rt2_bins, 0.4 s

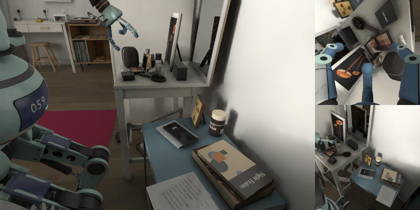R 262 419 799, 60 3 -80, -46 83 -32, 90, tips 0 -70 146, 60 35 147, 18 -10 95. Camera 308 -437 917, 9 87 -48, 99 -10 1

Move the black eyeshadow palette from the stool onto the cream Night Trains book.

0 123 135 120 180 152 60 95 128 128 128 128 128 128 128 128 128
